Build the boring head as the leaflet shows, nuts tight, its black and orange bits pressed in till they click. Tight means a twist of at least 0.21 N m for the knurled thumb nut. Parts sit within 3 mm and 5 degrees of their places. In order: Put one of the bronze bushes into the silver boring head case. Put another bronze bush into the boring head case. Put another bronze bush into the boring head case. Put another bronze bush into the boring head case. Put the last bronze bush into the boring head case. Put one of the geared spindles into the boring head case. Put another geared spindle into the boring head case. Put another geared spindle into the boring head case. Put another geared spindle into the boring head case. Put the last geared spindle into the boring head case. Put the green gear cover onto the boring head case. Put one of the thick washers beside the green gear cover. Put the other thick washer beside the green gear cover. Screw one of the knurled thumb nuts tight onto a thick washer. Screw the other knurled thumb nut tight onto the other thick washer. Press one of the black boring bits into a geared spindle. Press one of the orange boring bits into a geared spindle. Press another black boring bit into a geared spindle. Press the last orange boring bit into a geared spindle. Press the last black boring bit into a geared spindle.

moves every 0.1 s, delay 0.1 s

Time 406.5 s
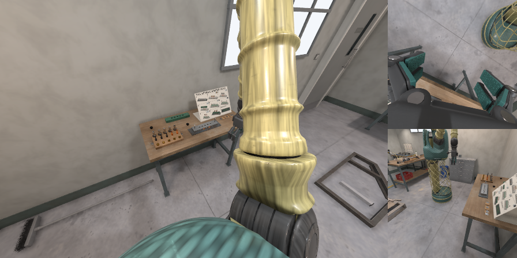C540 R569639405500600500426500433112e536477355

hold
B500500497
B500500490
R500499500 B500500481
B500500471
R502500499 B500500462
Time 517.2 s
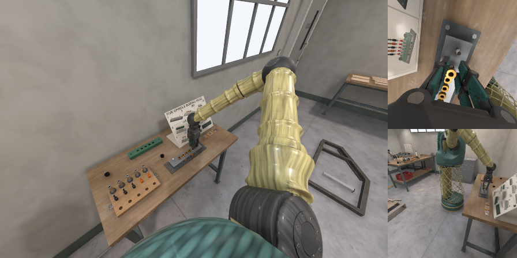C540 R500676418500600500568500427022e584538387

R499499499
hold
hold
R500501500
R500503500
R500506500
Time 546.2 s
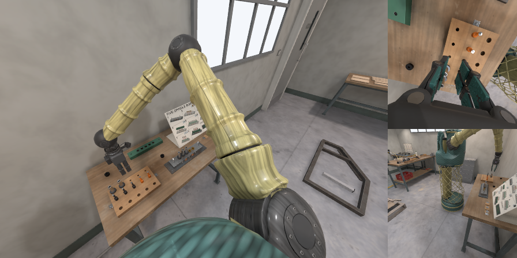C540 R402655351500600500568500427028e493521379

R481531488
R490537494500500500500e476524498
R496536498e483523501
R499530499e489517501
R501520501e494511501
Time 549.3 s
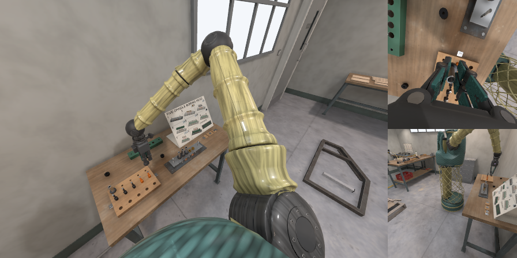C540 R432654371499600500569500427017e524519387

R545496529e551502502
R544496529e551505501
R544495529
R545496529
R545495530e551508495
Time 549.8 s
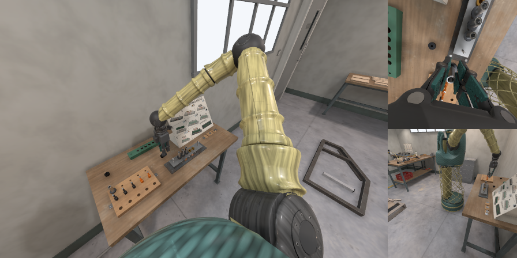C540 R457652387500600500569500427017e553521388

R545495530e552510493
R545495530e550512491
R544496529e548513490
R543496528e544515490
R536500524
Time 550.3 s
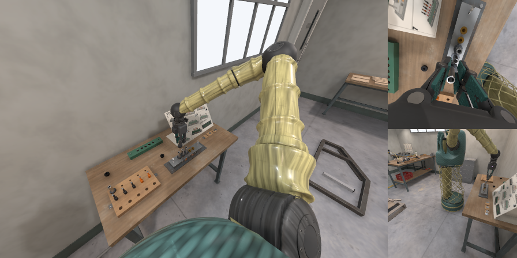C540 R481650404499600500569500427017e581527384

R528506519
R516518512
R508529506e497512506
R503530502
R501524500
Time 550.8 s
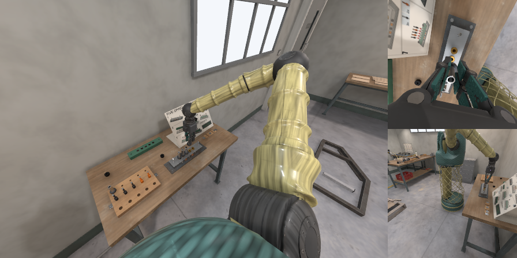C540 R494657413500600500568500427017e590534383

R500514499
R499506499
R498502499
hold
hold
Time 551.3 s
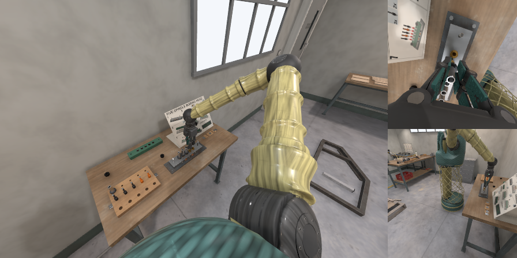C540 R494665413500600500568500427017e587536385

hold
hold
R499501499
R499503500
R500505500
R500507499
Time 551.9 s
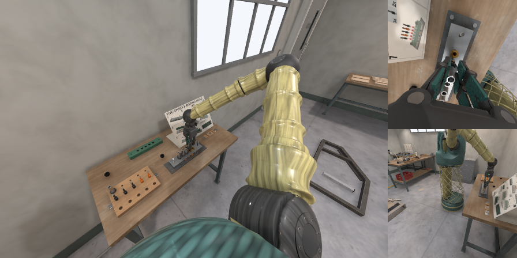C540 R494666413500600500568500427017e586536385

R500508499
R500508499e500505502
R500508500
R500508499
R499505499
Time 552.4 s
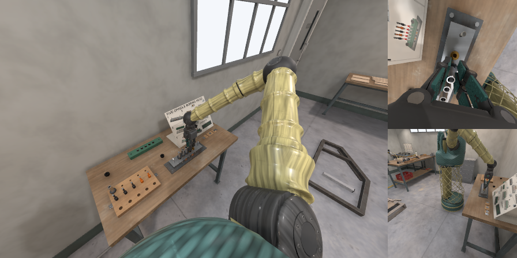C540 R494671413500600500568500427017e585538387

hold
hold
hold
R500500500500500500511
hold
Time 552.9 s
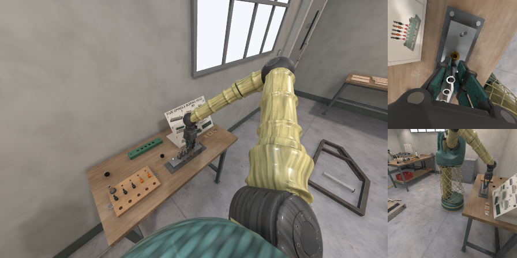C540 R494672413500600500568500427017e584538387

hold
hold
R500494499
R500485499
R499474499
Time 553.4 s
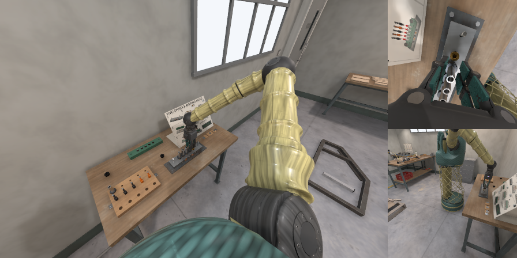C540 R494671413500600500568500427028e584538387

R497465498e514491491
R490462493
R479464485
R467473478e479479501
R460487473e467482506
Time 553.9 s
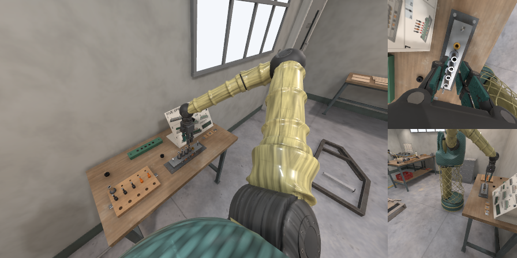C540 R488653409500600501568501427028e587531383

R457498471e456485509
R456503470e452487510
R456504470e451489508
R456504470e450490506
R454503469e450494505
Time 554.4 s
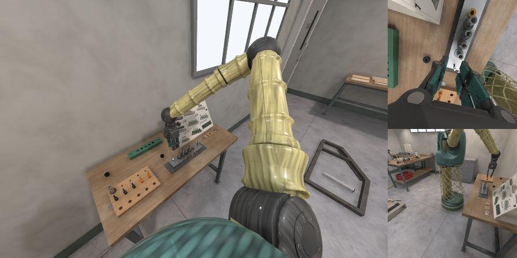C540 R465652393501600501569500427028e564523387

R454503469e449495504
R455504470e449496502
R455504470e449497499
R456504470e450499497
R456504470e451500496
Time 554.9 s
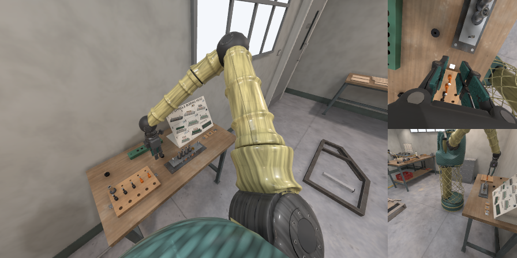C540 R441654376501600501569500427028e535520388

R456503470e451501494
R456504470e452502493
R455504470e452503491
R455504470e452504489
R456503471e455505488
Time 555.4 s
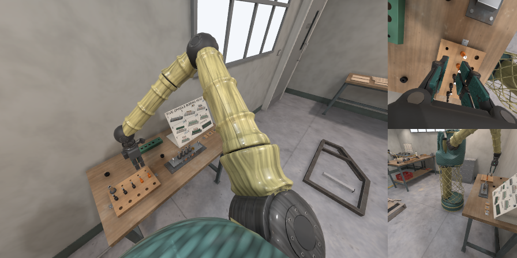C540 R418657360500600500568500427028e508520384

R456503470e456507487
R456504470e456508485
R457506471e457509484
R460509473e460512485
R467514477e465515487
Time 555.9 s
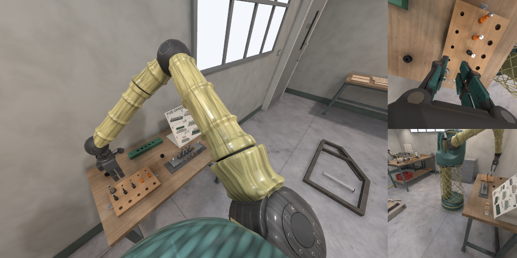C540 R394659344500600500569500427028e484524376

R476522484
R486530491
R493531496
R498527499e489518500
R500518500e495513502
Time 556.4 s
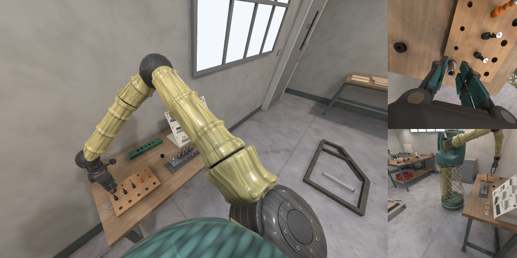C540 R385672337500600500569500427028e468533371

R502511500
R501504500
R500502500
hold
hold
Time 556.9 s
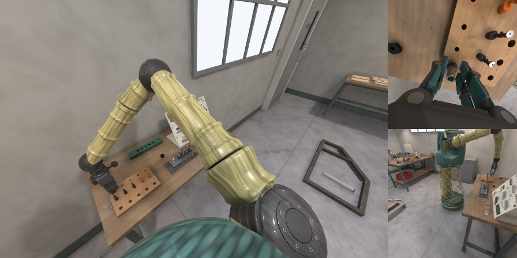C540 R385677338500600500569500427028e467537371

hold
hold
R500500500500500500472
hold
hold
hold
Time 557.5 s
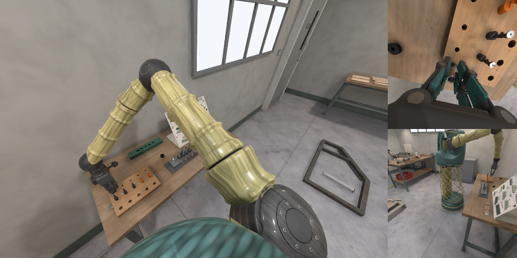C540 R385677338500600500569500427017e467537371

R500498499
R500491499
R501480500
R504466502e516480503
R509457506e524475505
R520459514e533474509
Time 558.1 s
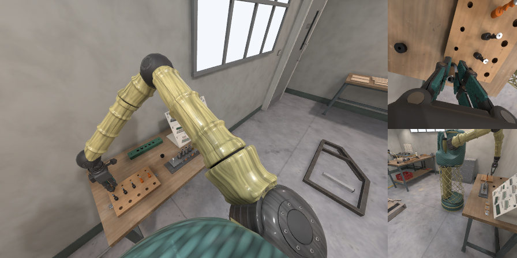C540 R386669338500600500569500427017e470532371

R531467521e541477513
R539478527e546483516
R543487529e546488516
R544492530e546491515
R544492530e547493514
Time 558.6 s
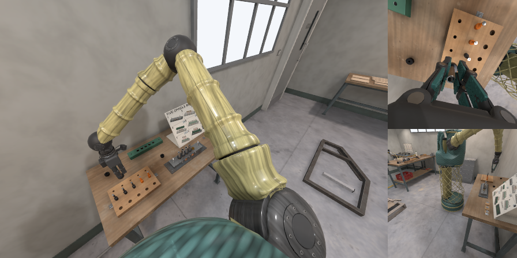C540 R402654350499600500569501427017e492521378

R544492530e549494513
R544492530e549495511
R544492530e549496508
R545493530e552498507
R544492529e552500506
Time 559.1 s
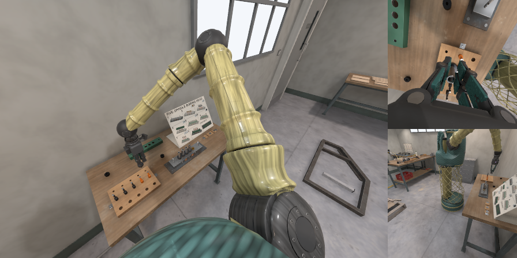C540 R426650366499600500569500427017e518518385

R543492529e552501504
R543492530e551502502
R543492530e552503500
R544491530e553505498
R544492530e552506496
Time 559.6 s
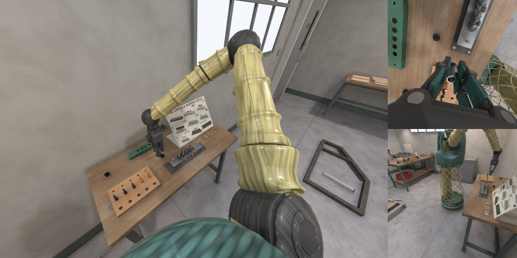C540 R449646383499600500569500427017e548519387

R544492530e551508494
R543492530e550510493
R543492530e549511491
R543491531e547512490
R543491531e545515489
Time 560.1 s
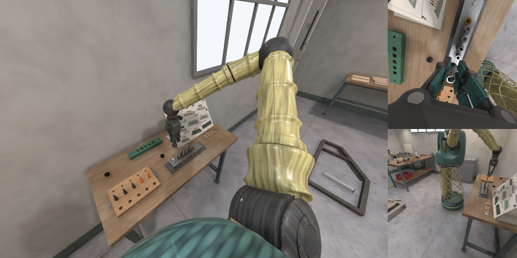C540 R473642399499600500569500427017e576524384

R543493530e544516488
R540499528e539518489
R536506525
R527518519
R517529513
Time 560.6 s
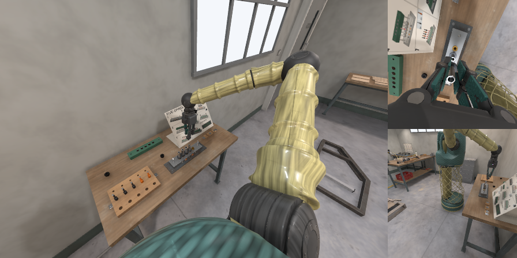C540 R495641414499600500568500427017e598533378

R509539507e495514508
R504542502
R502536500
R500525500
R499514499
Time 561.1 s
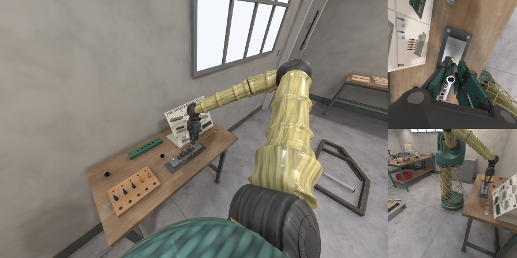C540 R500661418501600500568499427017e596539382

R498506499
R498502499
hold
hold
hold
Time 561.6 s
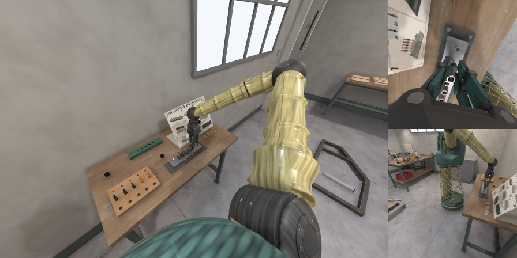C540 R500665418500600500568500427017e593540383

R500501499
R500503500
R500505500
R499507500
R499508499e500506502
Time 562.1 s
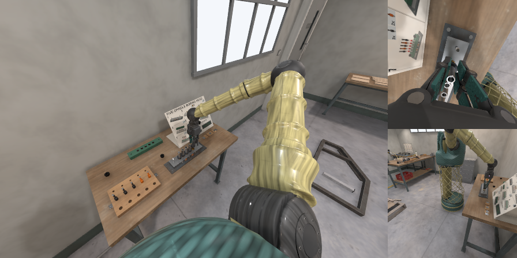C540 R500667418500600500568500427017e593540384

R500508499e499506502
R501508499
R500508500
hold
R499501499
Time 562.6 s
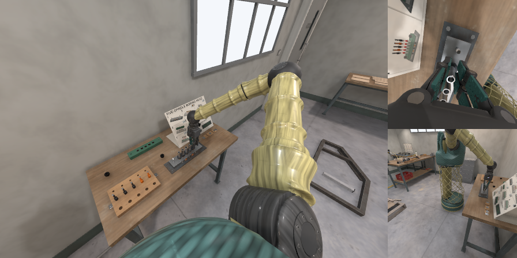C540 R500672418500600500568500427017e591542385

hold
hold
R500500499500500500511
hold
hold
hold
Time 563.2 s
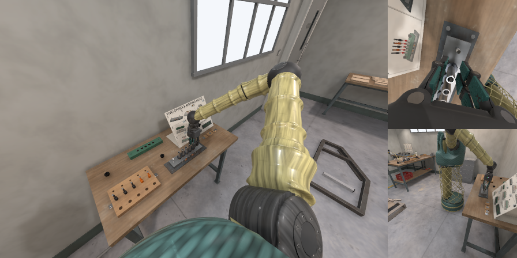C540 R500672418500600500568500427028e591542385

R499498500
R499490500
R499480500
R498469499e513493492
R494462499500500500504e511491492
R482464500e494485498
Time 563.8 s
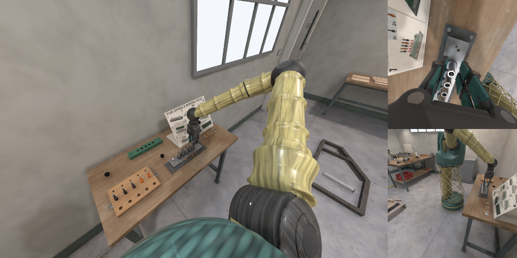C540 R500664418500600500568500427028e594540383

R468471502500500499510e475480505
R455486503
R450500502499501500506
R448508502
R448510503500501500506e444498515
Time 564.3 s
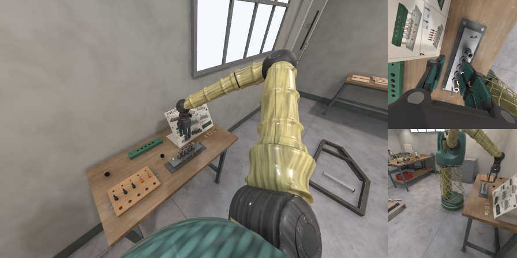C540 R482653419500600500568500427045e579532387

R447510504e445502513
R446510503501500501505e447504511
R446510503e448506509
R447510503501500501506e449509507
R448510503
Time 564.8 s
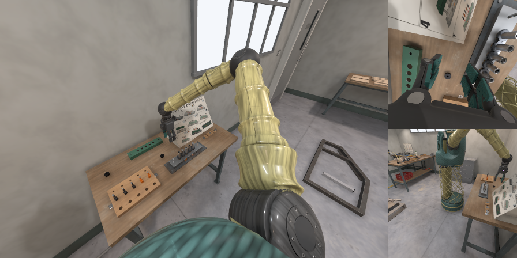C540 R454659421501600500568499426056e548533393

R448510504500501501505
R448510504
R448510503501500501506
R449511504e453517498
R450514504501500501503e455523498
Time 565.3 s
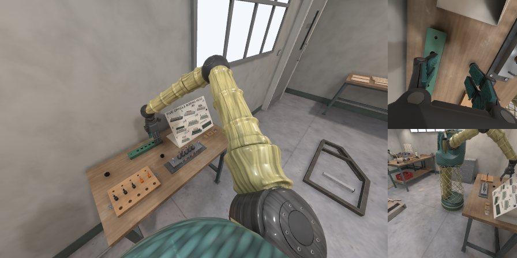C540 R425664422501600499567499426075e521539394

R457520503e459524497
R467525503e466524497
R481525502e479522499
R492522501
R498514501
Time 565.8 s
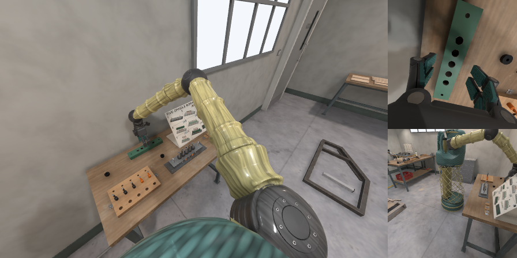C540 R405675423501600499567499426078e501552392

R500508501
R500503501500501500500
hold
hold
hold
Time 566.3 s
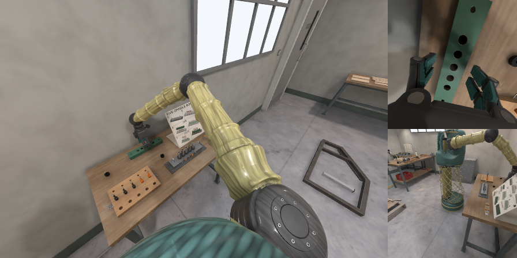C540 R405680423500600500566500425078e499555392

R502500500
R502502499
R501506497
R500510496500499500500
R500514497
R500514499
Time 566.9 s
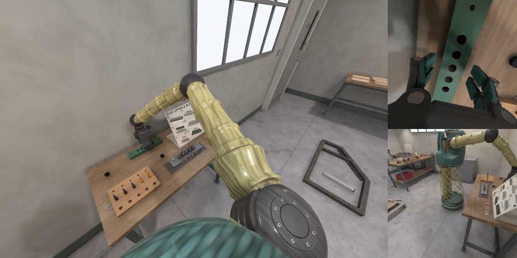C540 R405682423500600500567500426078e499556392

R500513500
R499509500
hold
R500501499
R500500499501500500460
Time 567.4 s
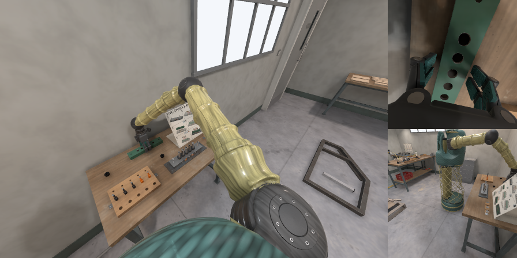C540 R405688423500600500567500426078e497559392

R500500499501500500460
R500500500500500500460
R500500500500500500460
R500498500500500500490
R501490500500500500490
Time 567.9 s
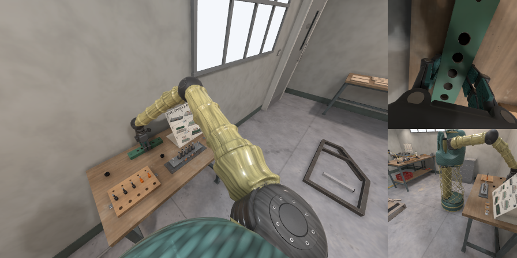C540 R405688423500600500567500426056e497559392

R503478498500500500490e509486501
R509462493e518475502
R517451486e528463501
R526452480
R532458476
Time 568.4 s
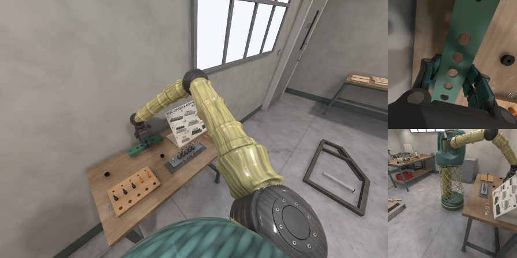C540 R409676420500600501567501426056e504548392

R537464475
R540466477e543470498
R544471479
R549476483499499499500
R552481487e552484496
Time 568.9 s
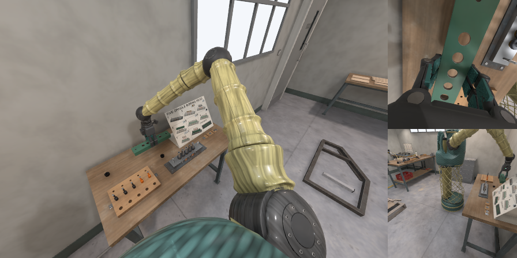C540 R429658408500600501567501426056e526530391

R553485491e555490496
R554490494
R555493497499500500500
R555496499
R555498500e556506491
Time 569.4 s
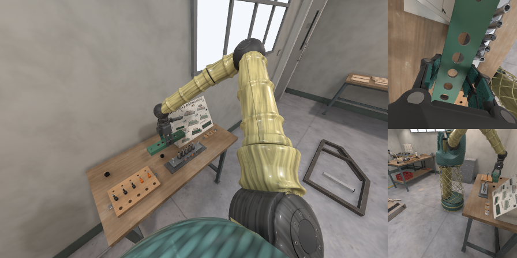C540 R458652404500600500568500427056e555524389

R554502500500500499500e553512491
R549508500
R536519500
R521529500
R510529500e498514506
